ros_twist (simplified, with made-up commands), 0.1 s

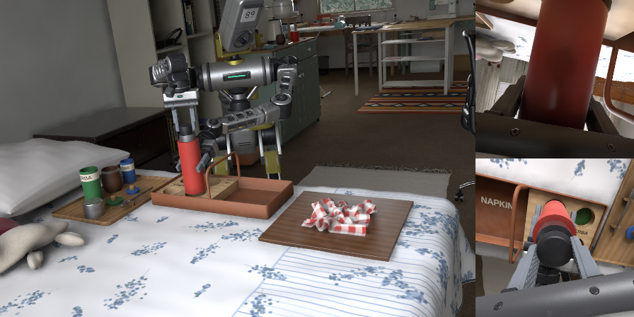R 599 -180 278, 0 0 -100, -5 -100 0, 43. L 613 -187 140, 81 -42 -41, 46 89 0, 70. Base. Camera 2136 26 641, -95 -3 -30, 0 99 -11

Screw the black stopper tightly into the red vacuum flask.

right_twist: {linear: {x: 0.000, y: 0.000, z: 0.000}, angular: {x: 0.00, y: 0.02, z: -2.07}}
right_gripper: {position: 0.033}
left_twist: {linear: {x: 0.000, y: 0.000, z: 0.000}, angular: {x: 0.00, y: 0.00, z: 0.00}}
left_gripper: {position: 0.060}
cmd_vel: {linear: {x: 0.000, y: 0.000}, angular: {z: 0.00}}
